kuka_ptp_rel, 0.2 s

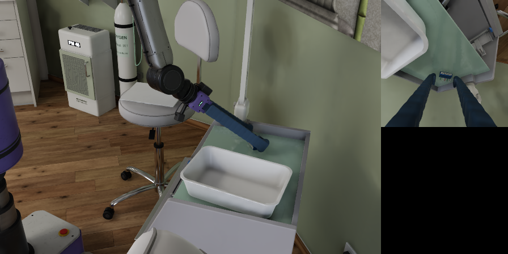R joints 72 59 106 134 39 -166, 484 -826 846, 61 -46 -64, 60 80 0, 81. Torso joints 244. Camera -655 -1233 1561, 75 43 -50, 51 -86 1

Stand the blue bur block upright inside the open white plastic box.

PTP_REL {A1 -0.07, A2 0.40, A3 -0.30, A4 0.19, A5 0.05, A6 -0.17}
